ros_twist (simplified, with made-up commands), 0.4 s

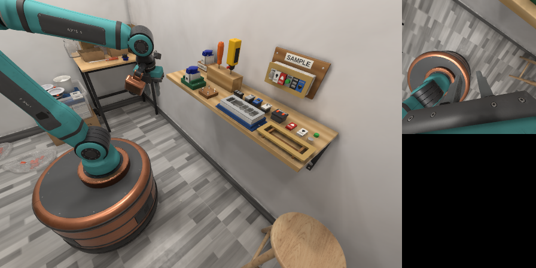R 382 -27 876, 8 12 -99, 87 -50 1, 33. Base. Camera 279 -777 1290, 31 67 -67, 92 -39 4

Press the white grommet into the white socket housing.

twist: {linear: {x: 0.003, y: 0.000, z: -0.001}, angular: {x: 0.00, y: 0.00, z: 0.00}}
gripper: {position: 0.033}
cmd_vel: {linear: {x: -0.048, y: 0.000}, angular: {z: 0.000}}
